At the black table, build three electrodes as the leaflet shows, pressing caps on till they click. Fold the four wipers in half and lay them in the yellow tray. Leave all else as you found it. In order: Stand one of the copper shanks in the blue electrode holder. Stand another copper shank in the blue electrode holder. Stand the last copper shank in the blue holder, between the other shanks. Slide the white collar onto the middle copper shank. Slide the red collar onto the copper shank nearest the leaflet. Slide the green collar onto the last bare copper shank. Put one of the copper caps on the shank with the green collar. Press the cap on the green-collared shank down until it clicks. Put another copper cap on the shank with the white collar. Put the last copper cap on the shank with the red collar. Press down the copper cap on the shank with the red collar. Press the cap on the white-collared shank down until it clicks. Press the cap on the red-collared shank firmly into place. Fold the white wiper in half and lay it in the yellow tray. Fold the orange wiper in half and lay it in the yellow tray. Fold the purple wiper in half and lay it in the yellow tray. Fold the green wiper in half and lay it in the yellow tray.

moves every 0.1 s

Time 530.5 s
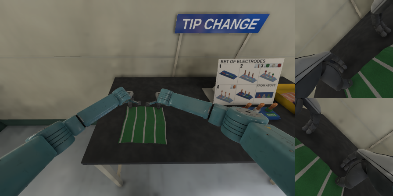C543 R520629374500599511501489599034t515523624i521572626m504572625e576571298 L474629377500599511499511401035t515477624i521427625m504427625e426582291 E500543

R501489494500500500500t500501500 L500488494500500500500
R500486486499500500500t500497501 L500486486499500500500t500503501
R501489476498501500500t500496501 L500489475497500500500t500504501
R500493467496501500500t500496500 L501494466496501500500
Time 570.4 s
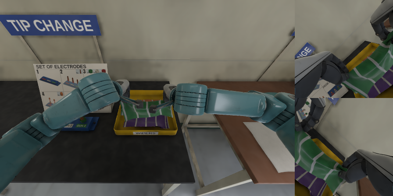C543 R523584335500597524500476597000t516540623i521553625m504554624e595556296 L479579335499597524500524403000t515459623i521445625m504445624e416574293 E500543

R499502526 L499502526
R499503531502500500500 L499503531502500500500
R499504537503500500500 L498504537503500500500
R499505541503500500500e495499503 L499505542503500500500
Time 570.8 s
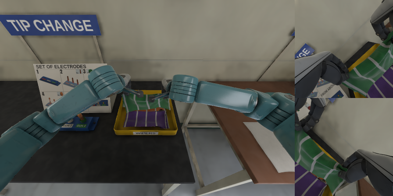C543 R522585349500597526500474597000t516540623i521553625m504554624e594556297 L479580349499596526500526404000t515459623i521445625m504445624e416573293 E500543

R499507545503500500500e492498504 L499507545503500499500
R499508547503500500500e490500504 L499508547504500499500
R499509546504500501500e487503505 L499509547504501500500
R499510545504500501500e486504505 L499510545504501500500
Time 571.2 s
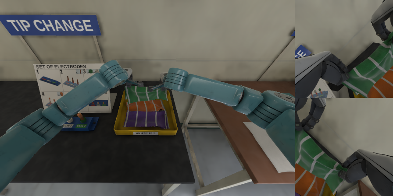C543 R522589369500595530500470595000t516540623i521553625m504554624e589556299 L478583369499595530500530405000t515459623i521445625m504445624e419571295 E500543

R499512543504500500500e484504505 L499512542504500500500
R500512541504500500500e482503505 L499512540504500500500
R499513538504500500500 L500513538504500499500
R499514535504500500500 L500514536504500499500
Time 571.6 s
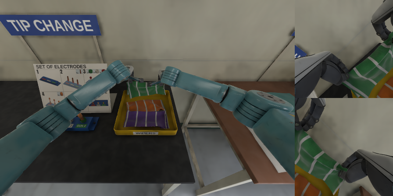C543 R522594386501594534500466594000t516540623i521553625m504554624e581558301 L478589386500594534500534406000t515459623i521445625m504445624e425570297 E500543

R499514531504499500500 L500514532
R500512526 L500513526503501500500
R500510520503500501500 L500511520503501500500
R499509516 L500509516503500500500
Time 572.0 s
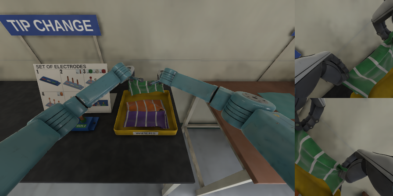C543 R522599396500593538500462593000t516540623i521553625m504554624e574560302 L478594396500593537500537407000t515459623i521445625m504445624e431569299 E500543

R499507512502500500500 L500507512
R500505508 L500505508
L501503504
R500501501 L501501501501500500500
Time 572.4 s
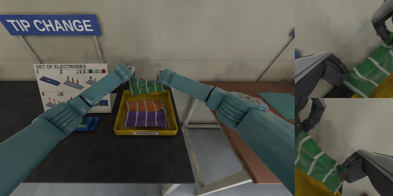C543 R522601399500592539500461592000t516540623i521553625m504554624e570560303 L478596399500592538500538408000t515459623i521445625m504445624e434569300 E500543

L500500500
L499500500
hold
hold
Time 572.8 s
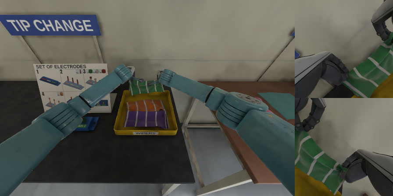C543 R521601399500592539500461592000t516540623i521553625m504554624e570560303 L478596399500592539500539408000t515459623i521445625m504445624e434569300 E500543

hold
hold
hold
R500502497 L500502497
R500505494 L500505494
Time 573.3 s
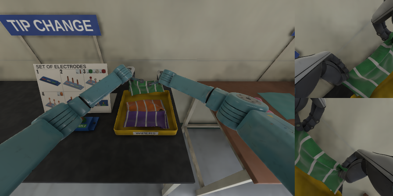C543 R521601399500592539500461592000t516540623i521553625m504554624e570561303 L478596399500592539500539408000t515459623i521445625m504445624e434569299 E500543

R500508491 L500508492
R501509491 L500509491e492505497
R500510493 L500510492
R500511495 L500511494
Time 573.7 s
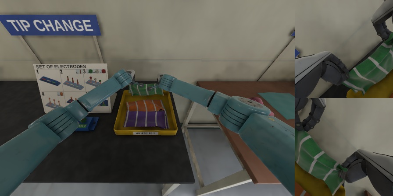C543 R521605395500592539500461592000t516540623i521553625m504554624e573563302 L478600395500592539500539408000t515459623i521445625m504445624e431572298 E500543

R500512498e500503499 L500512498
R500512500 L500511501
R500511501 L501512502
R500511500 L501512500
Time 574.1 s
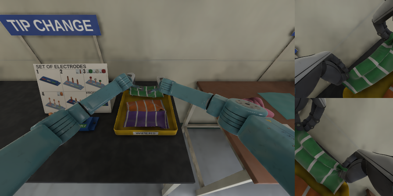C543 R522610395500592539500461592000t516540623i521553625m504554624e572565301 L478605395500592539500539408000t515459623i521445625m504445624e431574297 E500543

R500511497 L500512496
R500512493 L499513491
R500512489 L500515486
R500513486 L500516482
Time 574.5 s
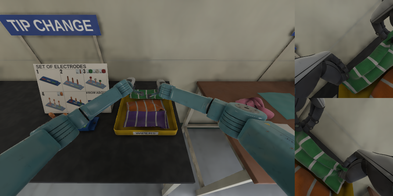C543 R522615392500592539500461592000t516540623i521553625m504554624e573568300 L478611391500592539500539408000t515459623i521445625m504445624e430578294 E500543

R500513484 L500516480
R499512483 L500515479
R500511483 L500514478
R500510483e510505495 L500514478
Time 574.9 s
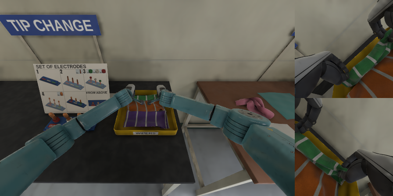C543 R521620384500592539500461592000t516540623i521553625m504554624e577572297 L478617382500592539500539408000t515459623i521445625m504445624e425584289 E500543

R500508483e509503496 L500513479
R500507485 L500512481
R500506487 L500510484e492506493
R500504490 L499508488
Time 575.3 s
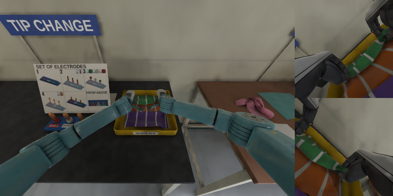C543 R521623378500592539500461592000t516540623i521553625m504554624e581574295 L478622374500592539500539408000t515459623i521445625m504445624e422588285 E500543

R500502495 L500505494
hold
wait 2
L500499500
hold
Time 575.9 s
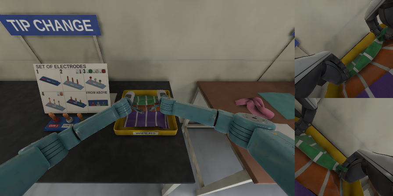C543 R522623377500592539500461592000t516540623i521553625m504554624e581575295 L478623373500592539500539408000t515459623i521445625m504445624e421589284 E500543

hold
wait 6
R500499500
Rt500506498i500496498m501501500 L500499500t501496499i500504499m500499500
R500498500499500500500t500495500i500506500m500508501 L500498500498500500500t500506501i500495500m500493501
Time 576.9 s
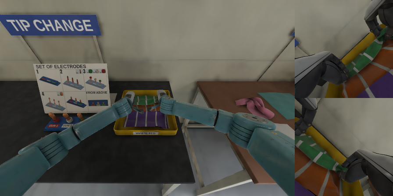C543 R521623377500592539500461592000t516540623i521553625m504554624e581575295 L478622373500592539500539408000t515459623i521445625m504445624e421589284 E500543

R500498500496500500500t499486501i500514500m500514501 L500497500496500500500t500515501i500487500m500487501
R500497501494500500500t499483501i500516500m500514501 L500497501494500500500t500517502i500485501m500487501
R500497501492500500500i500512501 L500497501492500500500t500513501
R500497499489500500500t500494501 L500496500489500500500i500496500
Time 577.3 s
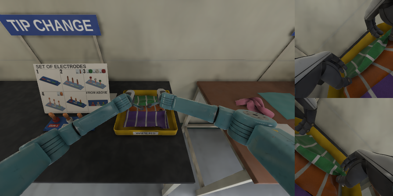C543 R522622377500596529500471596030t515525624i521570625m504569625e581572296 L478621373500596529500529404029t515475624i521430626m504431625e422587286 E500543

R500496498487500500500 L500495499487500500500
R500496497485500500500 L500495498485500500500
R501497496484500500500 L499496496484500500500
R501498494484500500500 L500497494484500500500
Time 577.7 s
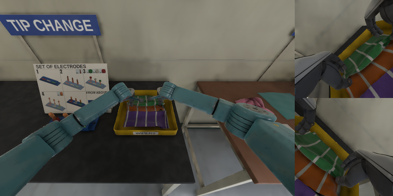C543 R522621375500599510500490599031t515524625i521570626m504570625e578568299 L477620371500599510500510401031t515476624i521430625m504430625e424582291 E500543

R500498491486500500500e494488506 L500498492485500500500
R501498488489500500500 L499499490489500500500
R501498487492500500500 L499499488492500500500
R501498485495500500500 L499499487
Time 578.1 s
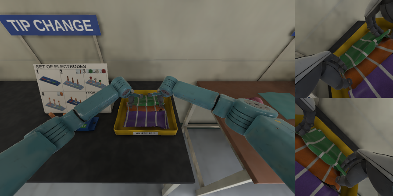C543 R522620369500600493500507600031t515524625i521570626m504570625e578565300 L477619366500600492500492400031t515476624i521430625m504430625e426579293 E500543

R502498485 L498498486
R502496485501500500500 L498497486501500500500e488502496
R502493485502500500500 L498494487502500500500
R502490485503500500500 L498490487503500500500
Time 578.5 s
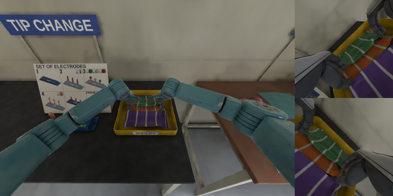C543 R523618363500600494500506600031t515524625i521570626m504570625e583565299 L476617360500600494500494400031t515476624i521430625m504430625e422580291 E500543

R502485485505500500500 L498485486505500500500
R502479484507500500500 L498480485506500500500
R502476484507500500500 L498477486507500500500
R501484489 L498484491
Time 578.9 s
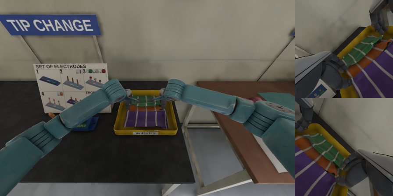C543 R523610357500600503500497600031t515524625i521570626m504570625e589564297 L476610355500600503500503400031t515476624i521430625m504430625e416580289 E500543

hold
hold
hold
R501485489504500500500t500499500i500501500m500502500 L499485491504500500500t500503500i500497500m500497500
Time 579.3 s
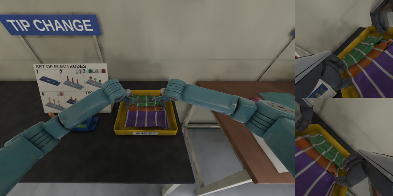C543 R524608355500600504500496600031t515524625i521570626m504570625e590563297 L475608353500600504500504400031t515476624i521430625m504430625e416580289 E500543

R503471478508500500500t500493500i500506500m500507500e514490496 L497471481508500500500t500509500i500491500m500491500
R505465472509500500500t500487500i500512500m500512500e516487496 L496467475509500500500t500514500i500486500m500486500
R505468471508500500500t500483500i500516500m500516500 L496470473508500500500t500517500i500483500m500483500
R505474472506500499500t500482500i500518500m500518500 L495475475506500500500t500518500i500482500m500482500
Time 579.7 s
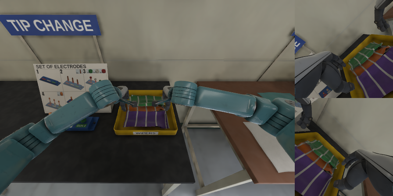C543 R525596346499599516500484599053t515513625i521581626m504581625e597559295 L474595345500599516500516401057t515489624i521417625m504417626e411579287 E500543

R504477474504500499500t500482500i500518500m500518500 L495479477504500500500t500518500i500483500m500482500
R504483478t501482499i500514500m500518500 L496485480t500518499i500483499m500482500
R503490484t501486498i500511499m500514500 L497491485
R502496492500500500500i500507498 L499496493
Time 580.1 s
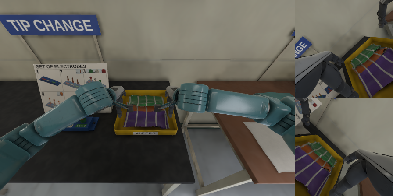C543 R527588337500598520500480598096t515491624i521602626m504603626e599557294 L472589337501598520500520402096t515510623i521395624m504395626e408578286 E500543

Rt500497499 L500499498
hold
R500500500 L500500500
hold
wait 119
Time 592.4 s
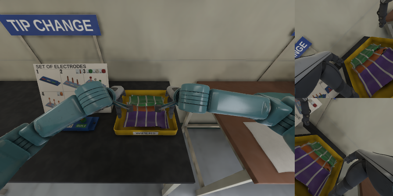C543 R527588336500598520500480598096t515488623i521603625m504606625e599557294 L472588336500598520500520402096t515512623i521395624m504393626e408578286 E500543

R498502506498500500500
R496504512495500500500
R494507518493500500500
R493511522492500500500e488498507
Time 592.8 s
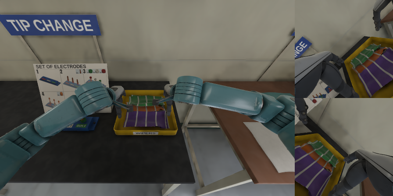C543 R525591341500599512500488599096t515488623i521603625m504606625e597557295 L472588336500598520500520402096t515512623i521395624m504393626e408578286 E500543

R492517527491500500500e485499508 Le498497501
R491522530490500500500
R491526529489500500500
R492529527489500500500
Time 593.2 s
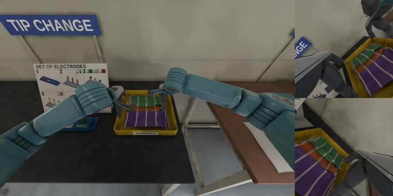C543 R521600353501600496500504600096t515488623i521603625m504606625e589558299 L472588336500598520500520402096t515512623i521395624m504393626e408577286 E500543

R493528523491500501500
R494525518493500501500
R496520513496500500500
R497516509497500500500
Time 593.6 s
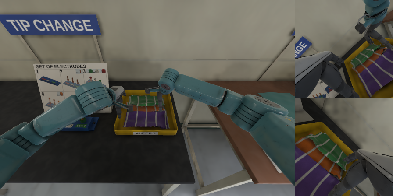C543 R519610360500599486500514599096t515488623i521603625m504606625e581561300 L472588336500598520500520402096t515512623i521395624m504393626e408577286 E500543

R498516504
R500517499
R501516496
R501514495
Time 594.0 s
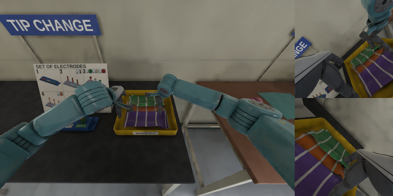C543 R519617359500599485500515599096t515488623i521603625m504606625e579564300 L472588336500598520500520402096t515512623i521395624m504393626e408577286 E500543

R500513494
R500512493e503503498
R500510492
R500508493
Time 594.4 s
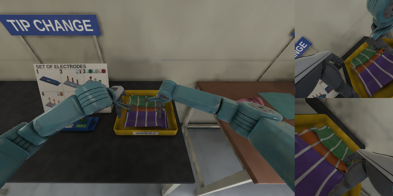C543 R519622356500599485500515599096t515488623i521603625m504606625e581566299 L472588336500598520500520402096t515512623i521395624m504393626e408577286 E500543

R500507494
R500505495
hold
hold
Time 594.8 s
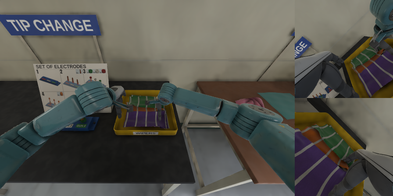C543 R519623355500599485500515599096t515488623i521603625m504606625e581568298 L472588336500598520500520402096t515512623i521395624m504393626e408577286 E500543

R500500500
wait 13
R500496500
R500492500
R500486499
R500481498
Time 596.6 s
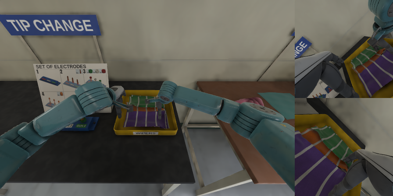C543 R519620354500599485500515599096t515488623i521603625m504606625e582566298 L472588336500598520500520402096t515512623i521395624m504393626e408577286 E500543

R500480498502500500500
R500481498504500500500
R501478496506500500500
R503474493508500500500
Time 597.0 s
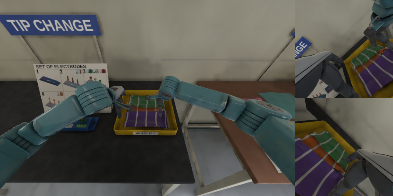C543 R519611353500600491500509600096t515488623i521603625m504606625e585564299 L472588336500598520500520402096t515512623i521395624m504393626e408577286 E500543

R505470487510500500500e516488498
R507467482511500500500
R509468478511500499500
R510471475510500499500
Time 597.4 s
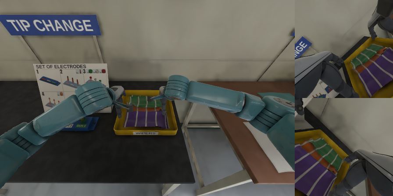C543 R522598347500600507500493600096t515488623i521603625m504606625e592559297 L472588336500598520500520402096t515512623i521395624m504393626e408578286 E500543

R510476475508500500500
R510482477507500500500
R508488482505500500500
R506492486503500500500
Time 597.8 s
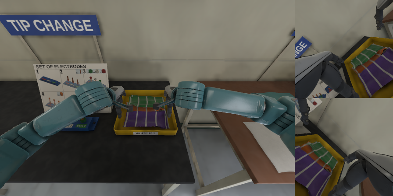C543 R526589338500598518500482598096t515488623i521603625m504606625e598558294 L472588336500598520500520402096t515512623i521395624m504393626e407578286 E500543

R503496492
hold
R500500500500500499500
hold
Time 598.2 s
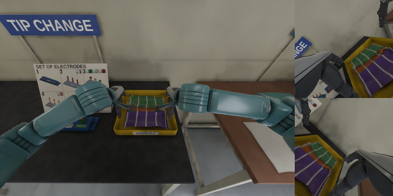C543 R527588336500598520500480598096t515488623i521603625m504606625e599557294 L472588336500598520500520402096t515512623i521395624m504393626e408577286 E500543

R500500500500500500500
hold
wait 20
B498500500
B490500500
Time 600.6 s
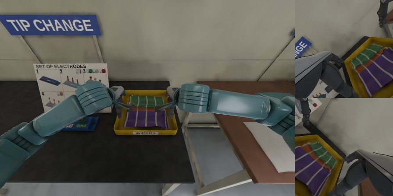C543 R527588336500598520500480598096t515488623i521603625m504606625e599557294 L472588336500598519500519402096t515512623i521395624m504393626e408577286 E500543

B476500500
B461500501
B451500501
B446501501
